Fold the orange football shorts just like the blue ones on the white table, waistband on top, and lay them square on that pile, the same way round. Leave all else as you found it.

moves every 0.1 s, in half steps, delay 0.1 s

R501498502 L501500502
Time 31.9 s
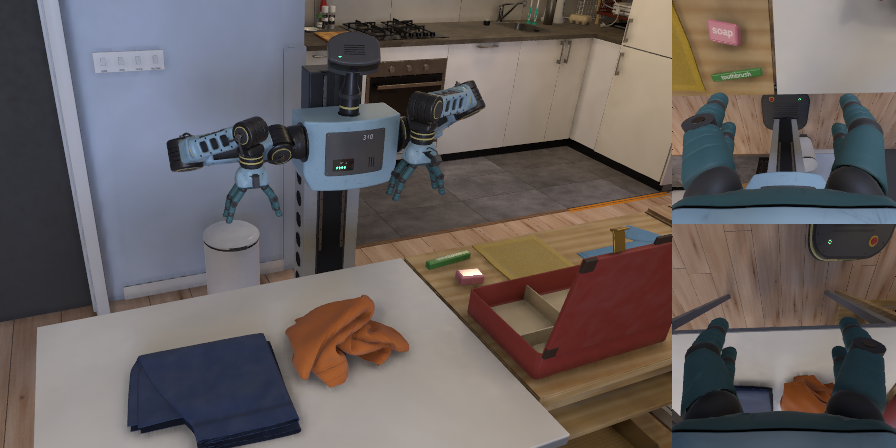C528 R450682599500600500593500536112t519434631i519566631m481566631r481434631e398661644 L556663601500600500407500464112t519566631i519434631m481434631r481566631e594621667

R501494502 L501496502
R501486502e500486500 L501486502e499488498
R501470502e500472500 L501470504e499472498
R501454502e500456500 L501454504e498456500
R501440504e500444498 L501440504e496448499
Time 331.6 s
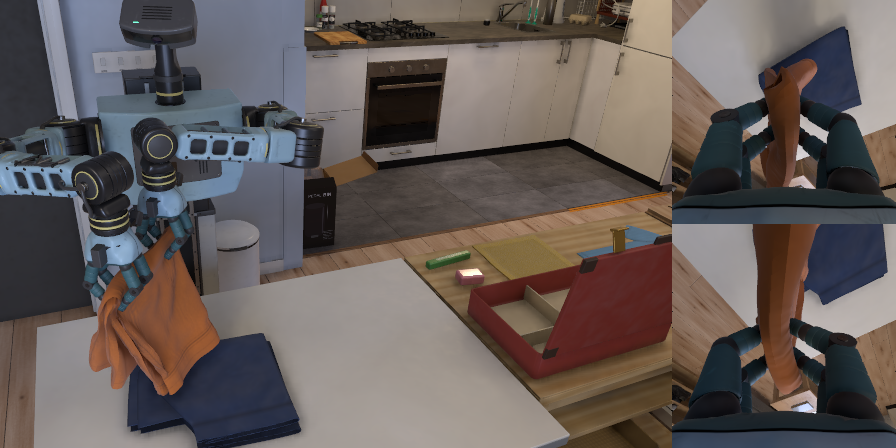C528 R413652458500600500599500483003t518489629i519509628m481510629r481491629e349611497 L422652499500600500599500484004t519511628i519491628m481490629r481510629e483612543

hold
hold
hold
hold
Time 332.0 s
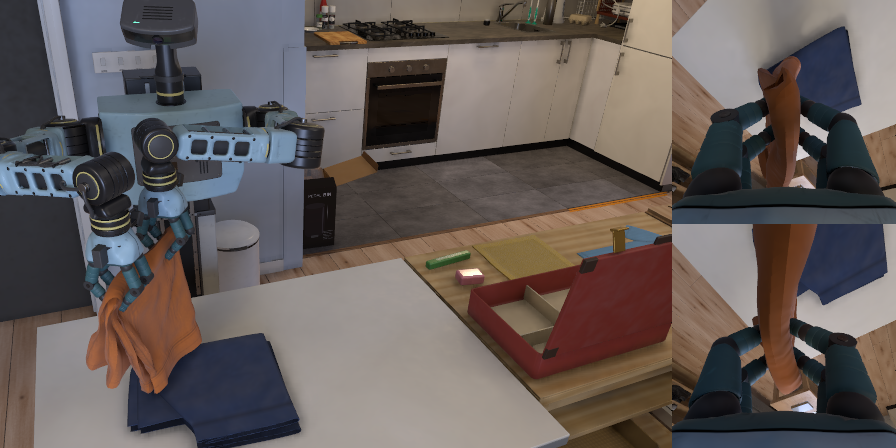C528 R414652458500600500599500483003t518489629i519509628m481510629r481491629e349611497 L422652499500600500599500484004t519511628i519491629m481490629r481510629e483612543

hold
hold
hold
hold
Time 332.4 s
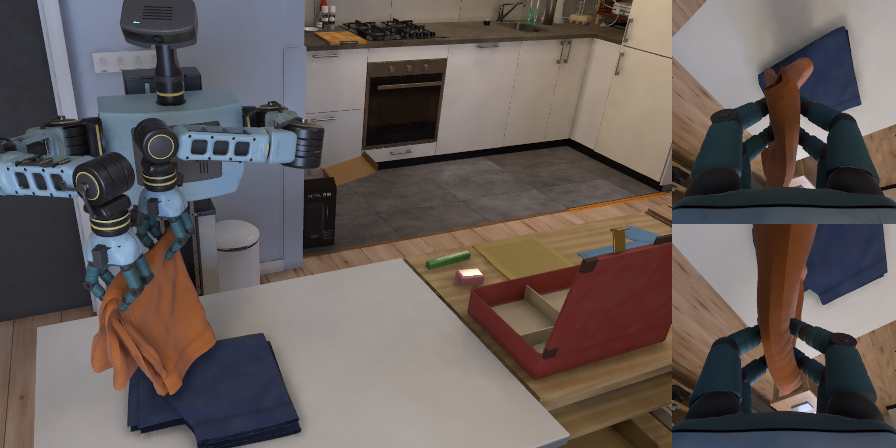C528 R414652458500600500599500483003t518489629i519509628m481510629r481491629e349611497 L422652499500600500599500484004t519511628i519491629m481490629r481510629e483612543

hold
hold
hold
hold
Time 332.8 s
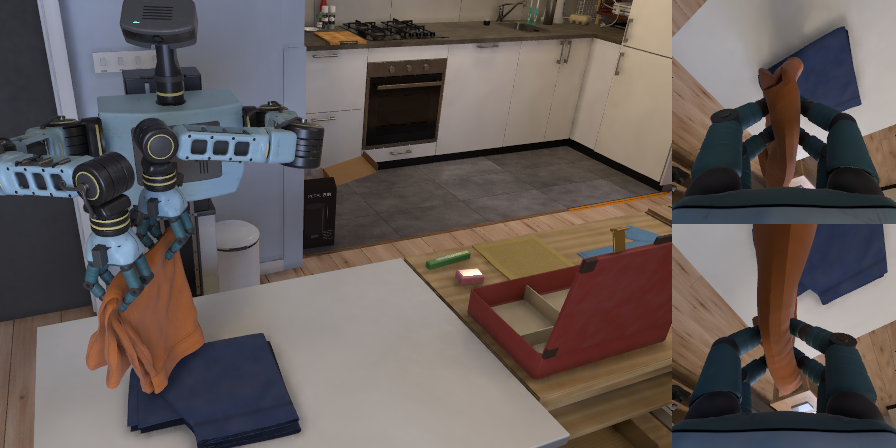C528 R414652458500600500599500483003t518489629i519509628m481510629r481491629e349611497 L422652499500600500599500484004t519511628i519491629m481490629r481510629e483612543

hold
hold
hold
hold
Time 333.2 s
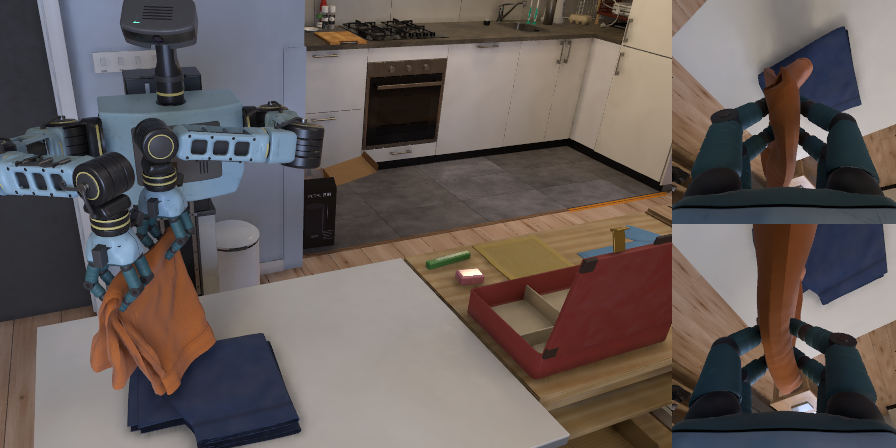C528 R414652458500600500599500483003t518489629i519509628m481510629r481491629e349611497 L422652499500600500599500484004t519511628i519491629m481490629r481510629e483612543

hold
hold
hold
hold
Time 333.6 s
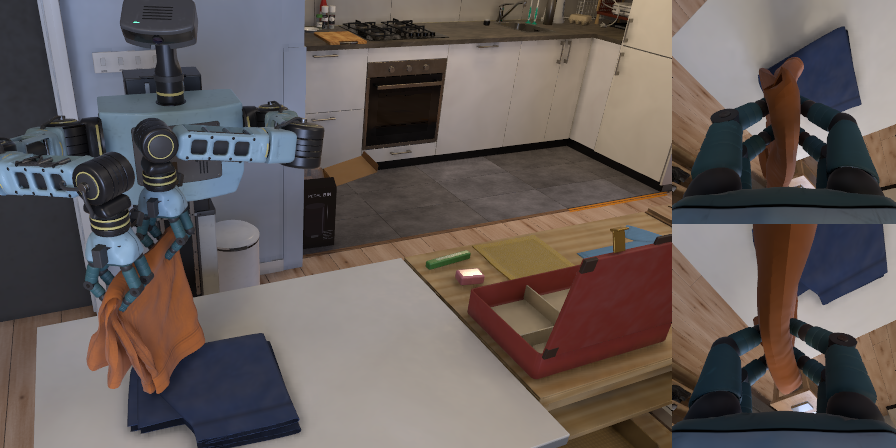C528 R414652458500600500599500483003t518489629i519509628m481510629r481491629e349611497 L422652499500600500599500484004t519511628i519491629m481490629r481510629e483612543

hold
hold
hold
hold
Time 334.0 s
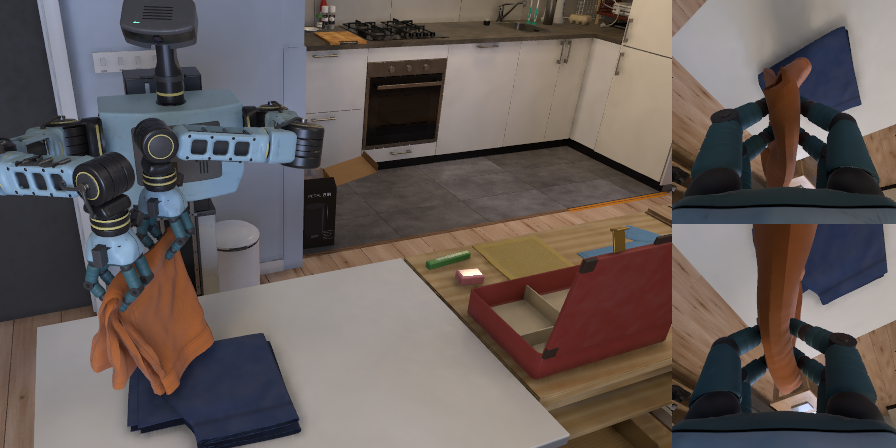C528 R414652458500600500599500483003t518489629i519509628m481510629r481491629e349611497 L422652499500600500599500484004t519511628i519491629m481490629r481510629e483612543

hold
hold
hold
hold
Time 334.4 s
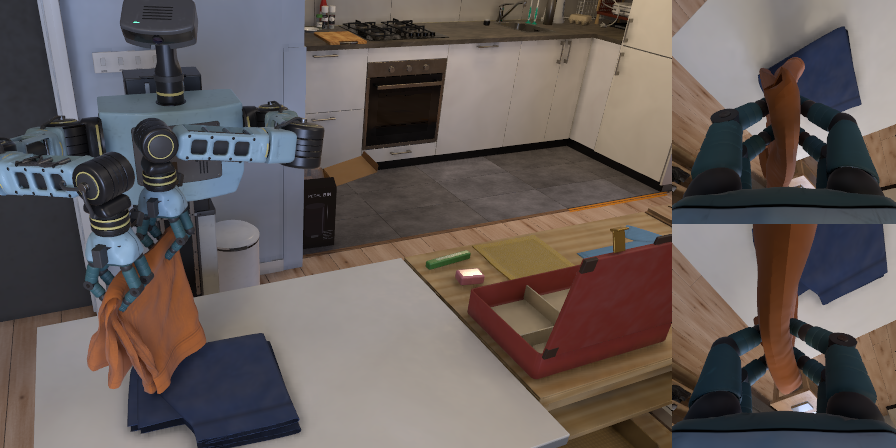C528 R414652458500600500599500483003t518489629i519509628m481510629r481491629e349611497 L422652499500600500599500484004t519511628i519491628m481490629r481510629e483612543

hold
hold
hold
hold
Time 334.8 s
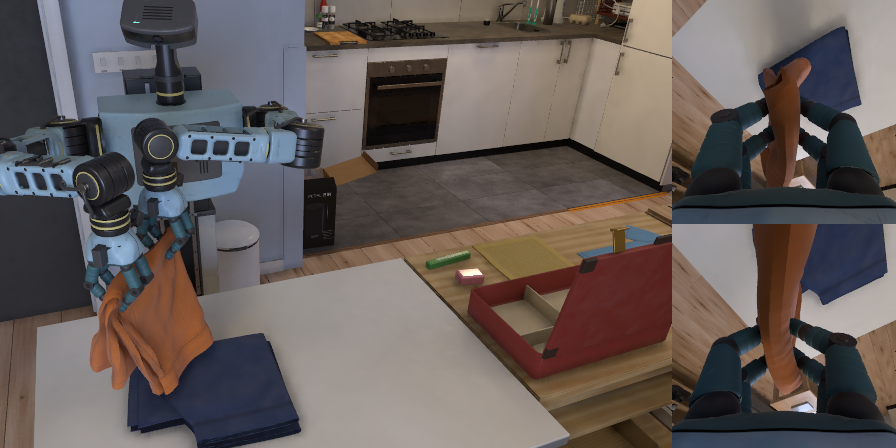C528 R414652458500600500599500483003t518489629i519509628m481510629r481491629e349611497 L422652499500600500599500484004t519511628i519491629m481490629r481510629e483612543

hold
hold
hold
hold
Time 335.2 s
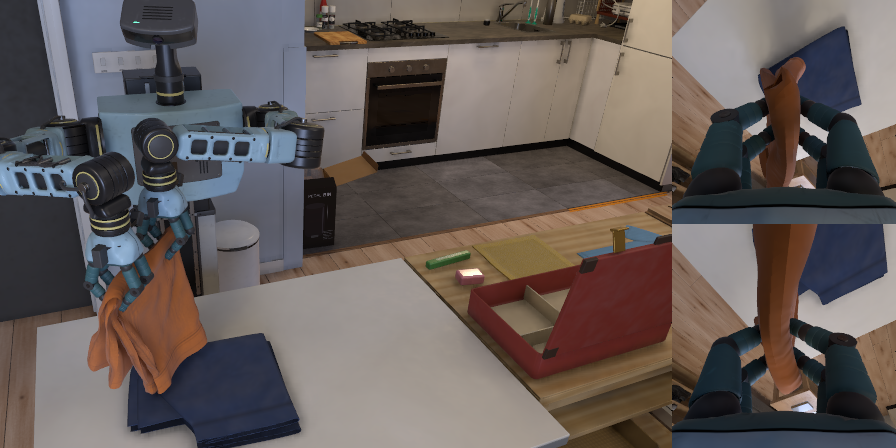C528 R414652458500600500599500483003t518489629i519509628m481510629r481491629e349611497 L422652499500600500599500484004t519511628i519491629m481490629r481510629e483612543

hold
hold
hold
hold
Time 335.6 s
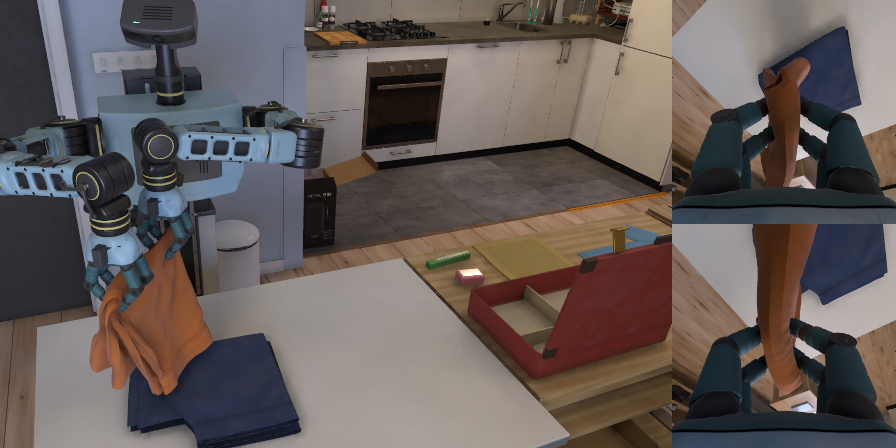C528 R414652458500600500599500483003t518489629i519509628m481510629r481491629e349611497 L422652499500600500599500484004t519511628i519491629m481490629r481510629e483612543

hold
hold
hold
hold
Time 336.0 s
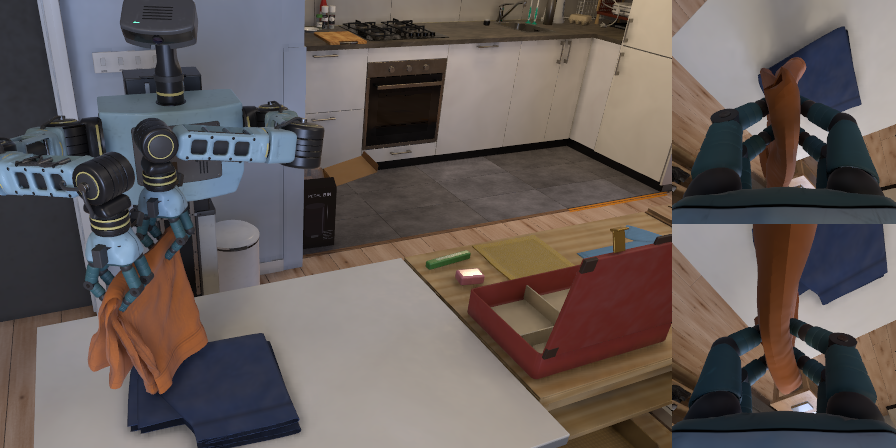C528 R414652458500600500599500483003t518489629i519509628m481510629r481491629e349611497 L422652499500600500599500484004t519511628i519491629m481490629r481510629e483612543

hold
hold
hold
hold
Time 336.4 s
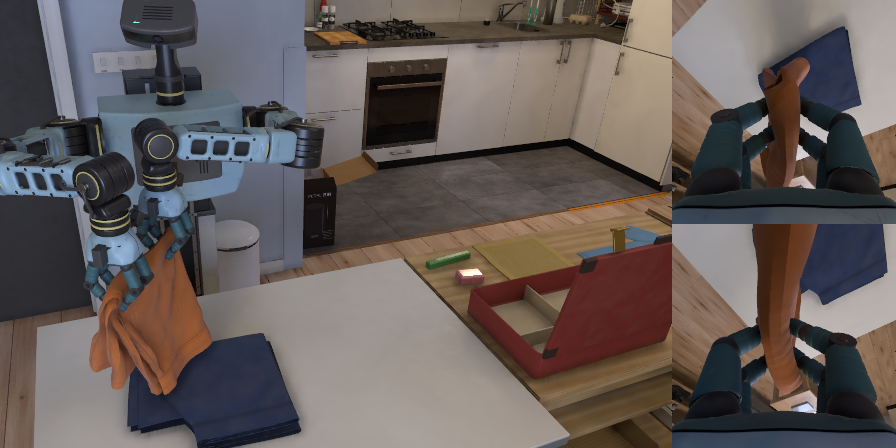C528 R414652458500600500599500483003t518489629i519509628m481510629r481491629e349611497 L422652499500600500599500484004t519511628i519491629m481490629r481510629e483612543

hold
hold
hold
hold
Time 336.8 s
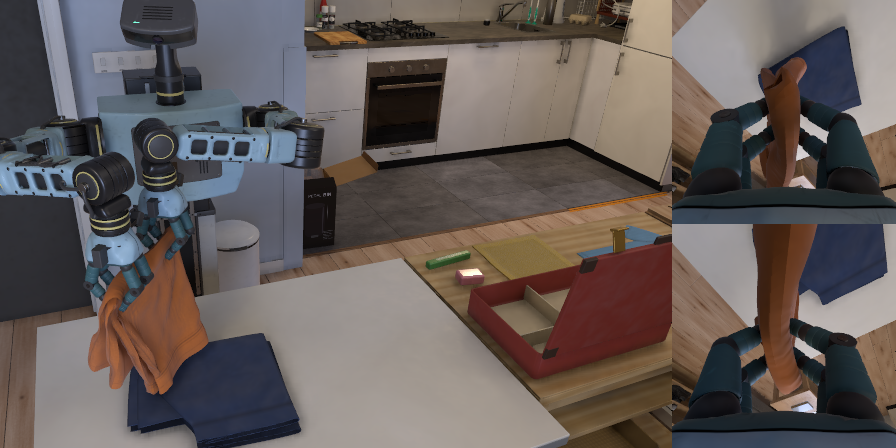C528 R414652458500600500599500483003t518489629i519509628m481510629r481491629e349611497 L422652499500600500599500484004t519511628i519491629m481490629r481510629e483612543

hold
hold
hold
R498496501500504500500 L501496502500504500500
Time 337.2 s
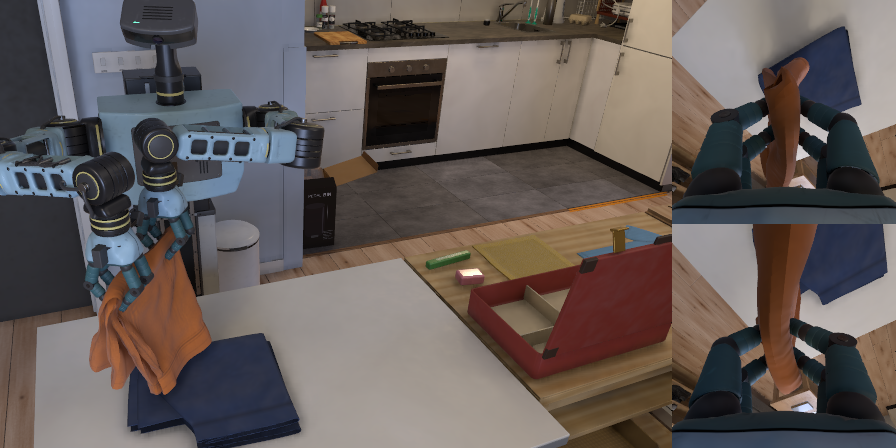C528 R414652458500600500599500483003t518489629i519509628m481510629r481491629e349611497 L422652499500600500599500484004t519511628i519491629m481490629r481510629e483612543

R496494501498508500500 L504494501500508500500
R494494500499510498500 L506494500499510498500
R496494499499512498500 L509494498499512498500
R496494499500512498500 L511494497499512498500
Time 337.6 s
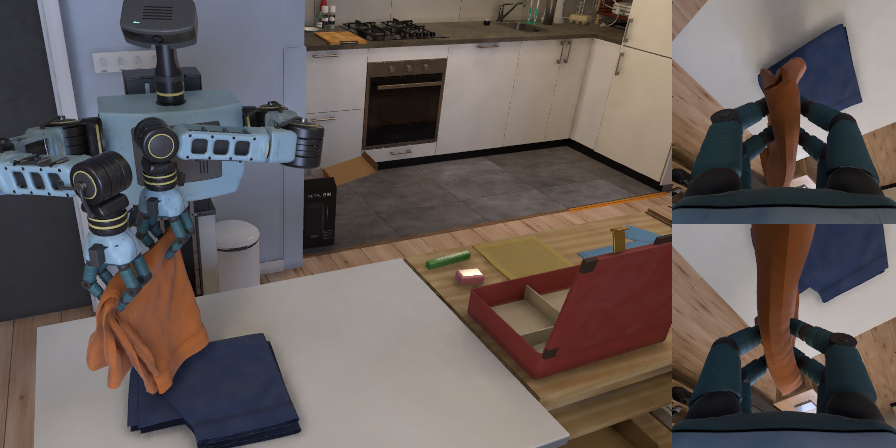C528 R413651458501600499598499480003t518489629i519509628m481510629r481491629e348611497 L422652499500600500598499481004t519511628i519491628m481490629r481510629e483612543

R499494498500512498500 L512492493499512498500
R501492496499512498500 L515492491499512498500
R501494496499512498500 L517494490499512498500
R501494496498512500500 L519494490499512498500
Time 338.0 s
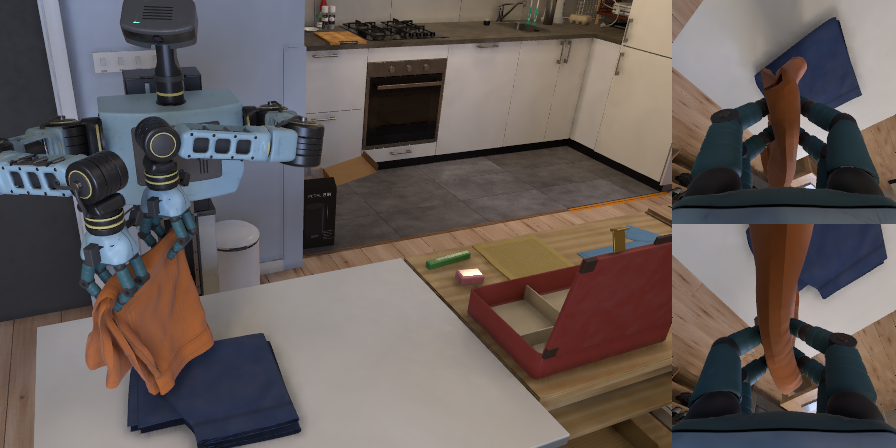C528 R413651457502600499596498473003t518489629i519509628m481510629r481491629e348611497 L424651497502600499597498474004t519511628i519491628m481490629r481510629e484611543

R501494496498512500500 L521494489500512498500
R503494497498510500500 L524494488500512498500
R505494495499512498500 L524496486499512498500
R506496493499516496500 L527496484497516497500
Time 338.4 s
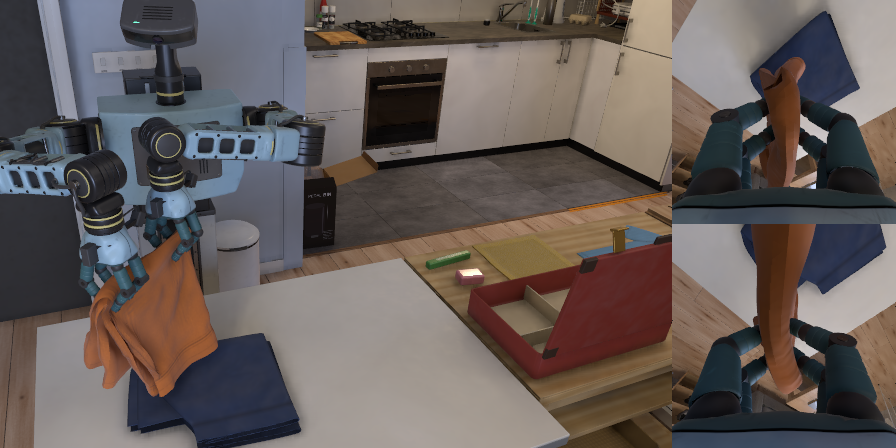C528 R413650455502600498594497467003t518489629i519509628m481510629r481491629e348611497 L428650495503600499595497468004t519511628i519491628m481490629r481510629e484611543

R508496494497520495500 L531496483497520495500
R510496492495524495500 L538496479496522493500
R515496489495524495500 L544496474496524493500
R518496488496524493500 L551496470496524493500
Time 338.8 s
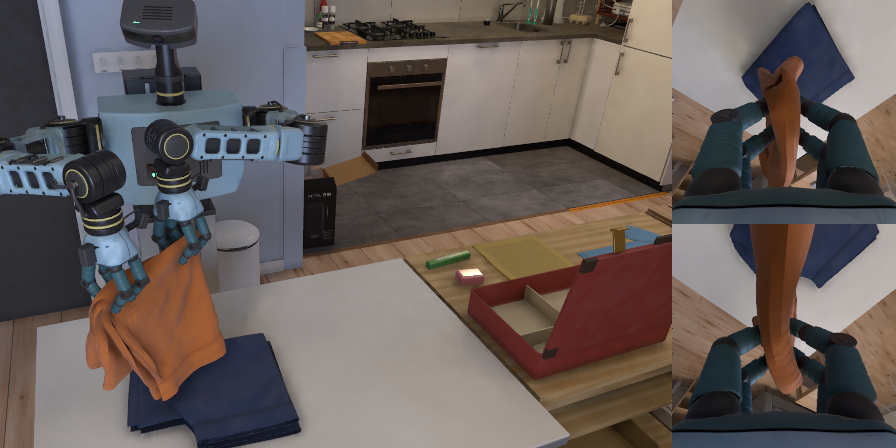C528 R414650454505600497590494457003t518489629i519509628m481510629r481491629e349611497 L433650491505600497591494458003t519511628i519491628m481491629r481510629e485610544

R520496487496524493500 L554496466496526493500
R520496487496526493500 L557496465496526493500
R520496487494526492500 L554498466496526493500
R519496488493526494500 L552498468494524492500
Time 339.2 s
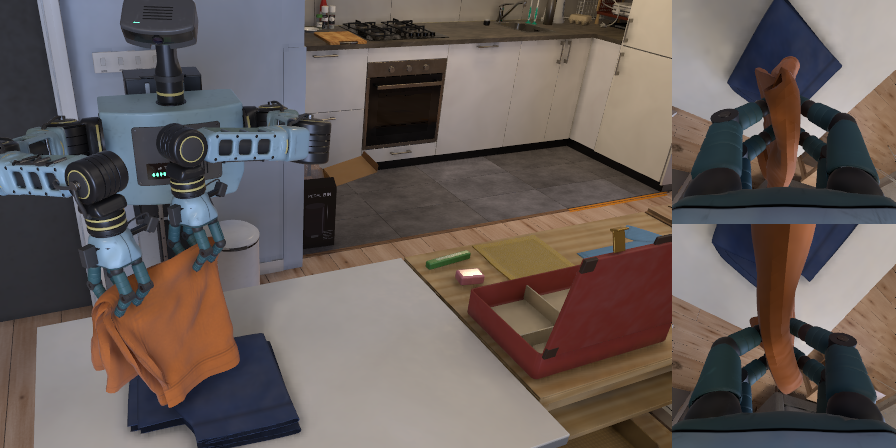C528 R417650451508599494583490446003t518489629i519509628m481510629r481491629e350611497 L441649485508599494584490446003t519510628i519491628m481491629r481510629e487610544

R521498491493526494500 L552498468493524494500
R520498493493524494500 L550498467493524494500
R522498493491524494500 L550498465491526494500i500534475
R522498493491524494500 L550498465492526492500
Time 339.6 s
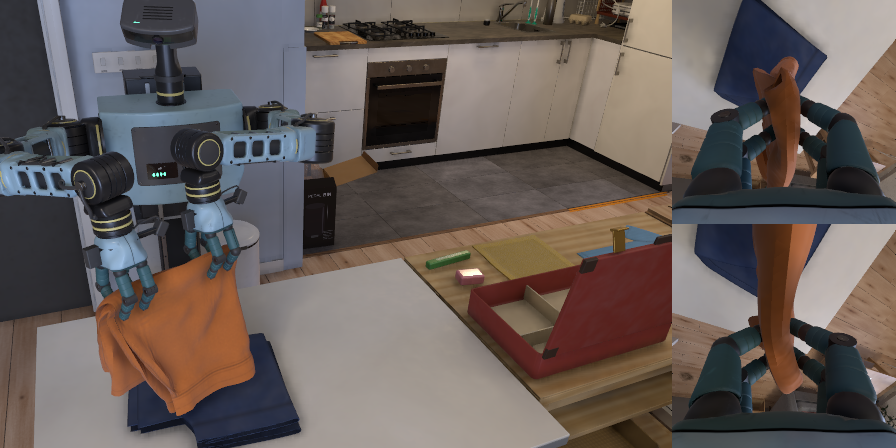C528 R421650449510599489574485435003t518489629i519509628m481510629r481491629e352611497 L450650480510599490575486436003t519510628i519491628m481491629r481510629e489610545

R522498493492526492500e512494501 L548498465492526492500
R520498495494526492500 L546498466491526494500
R520496495494526492500 L543498470491524494500
R520498495493522494500 L539498471493522494500
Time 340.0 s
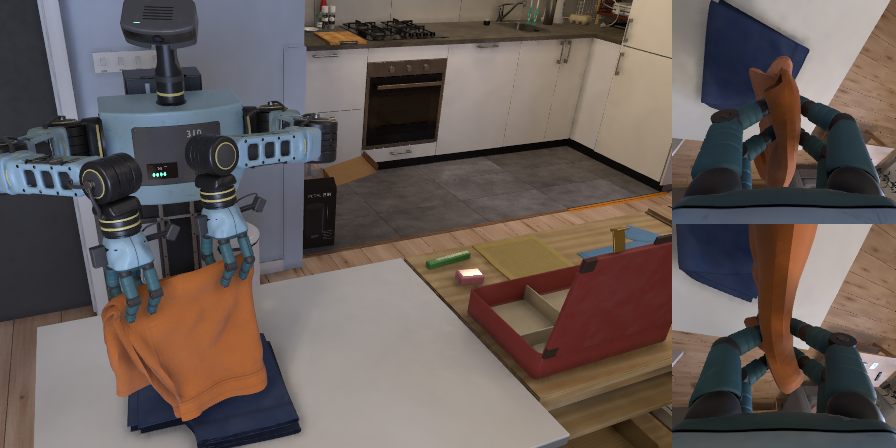C528 R424650447512598484564480426003t518489629i519509628m481510629r481491629e354611497 L457650473512598484565480426003t519510628i519491628m481491629r481510629e491610546

R520498493493518496500 L536498472493518494500
R520498493493516496500 L534498472493516496500m500534475
R520498493493514496500 L534498472493514496500
R518498492495514497500 L534498474495514497500
